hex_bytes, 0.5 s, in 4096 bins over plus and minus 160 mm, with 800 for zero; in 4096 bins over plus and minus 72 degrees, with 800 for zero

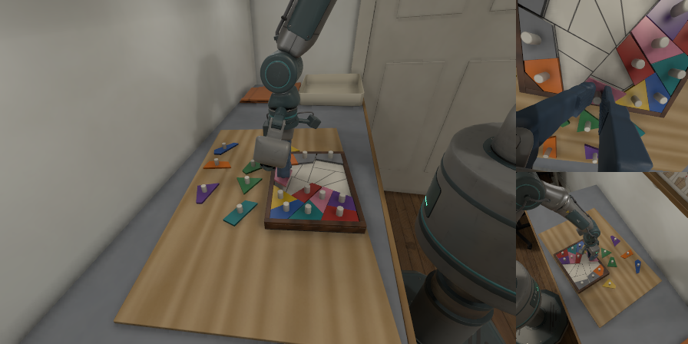R 36 366 497, -1 100 -3, -20 -3 -98, 12. Base. Camera 428, -5 59 81, 100 8 0

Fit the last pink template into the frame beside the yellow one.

801808858800800800E82800800800
